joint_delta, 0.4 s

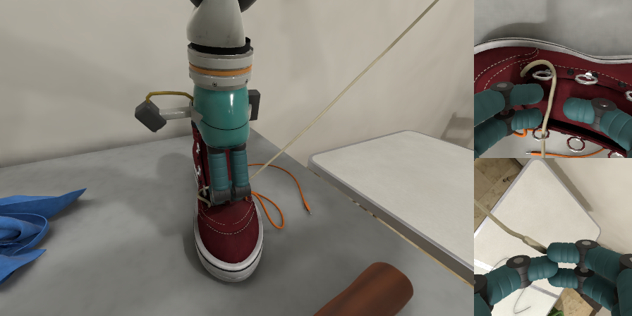R joints 86 95 -48 106 85 -97 64, 472 -434 1196, 44 -23 -87, 73 -47 50, 0, tips 0 -5 129, 12 3 130, -12 3 130. L joints 106 24 -100 92 88 -65 -84, 436 -45 881, 17 2 -99, 98 8 17, 16, tips 0 17 129, 12 -16 130, -12 -16 131. Torso joints 482. Base. Head -12 30. Camera 196 -19 1062, 85 -18 -50, -21 -98 0

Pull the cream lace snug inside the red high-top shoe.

R501499500498499500499500t500503498i500498499m500497498 L494497497497496504499501t500500500i500500500m500500500 B500500500
